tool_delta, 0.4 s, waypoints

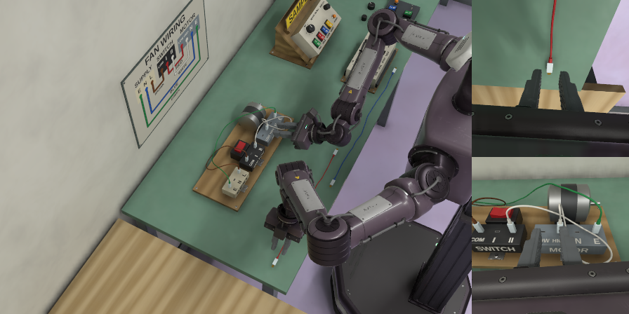R 106 1581 1172, -84 37 39, 41 -4 91, 22. L 93 1611 763, -16 94 -30, 87 -1 -49, 22. Base. Camera 1667, -2 83 56, 100 2 0

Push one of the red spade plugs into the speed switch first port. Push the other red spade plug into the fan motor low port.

R533461459531482462500 L500500500 B500500500
